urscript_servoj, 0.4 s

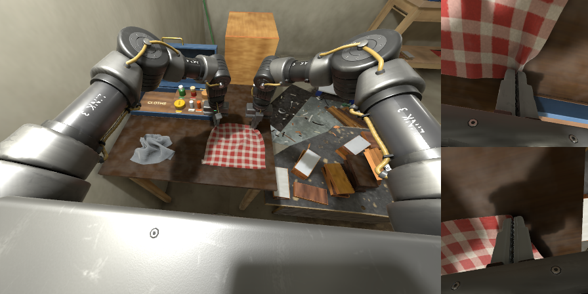R joints 96 4 -127 68 -57 19 -23, 612 -120 21, -1 1 -100, 0 -100 -1, 2. L joints 95 -3 -126 61 -59 21 -22, 612 68 20, 0 0 -100, 1 100 0, 2. Torso joints 706. Head 5 58. Camera 119 7 587, 53 4 -85, 9 -100 0
servoj([1.6759, 0.0770, -2.2208, 1.1851, -0.9958, 0.3333, -0.3975]) # right
rq_move(250) # right
servoj([1.6500, -0.0537, -2.2074, 1.0652, -1.0292, 0.3664, -0.3882]) # left
rq_move(251) # left
set_torso([0.706])
set_head([0.0856, 1.0139])

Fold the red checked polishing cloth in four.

servoj([1.6734, 0.0795, -2.2204, 1.1880, -0.9938, 0.3289, -0.3960]) # right
rq_move(255) # right
servoj([1.6476, -0.0551, -2.2103, 1.0613, -1.0270, 0.3672, -0.3889]) # left
rq_move(252) # left
